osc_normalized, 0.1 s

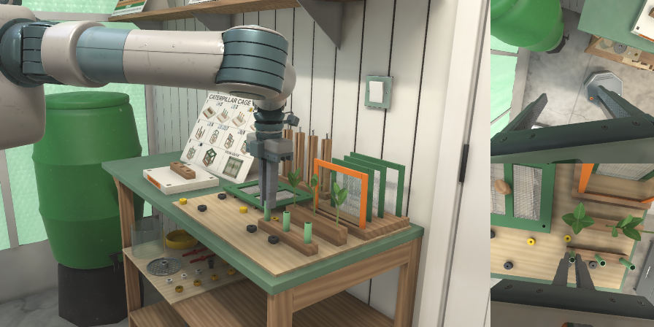R 410 -539 80, 0 0 -100, -43 -90 0, 15. L 397 418 339, 0 0 -100, 0 -100 0, 128. Base. Camera -484 -1012 456, 83 50 -26, 52 -86 0

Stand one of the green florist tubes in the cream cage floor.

[0.007, 0.018, 0.073, 0.000, 0.000, 0.000, 1.00, 0.000, 0.000, 0.000, 0.000, 0.000, 0.000, -1.00, 0.000, 0.000, 0.000]
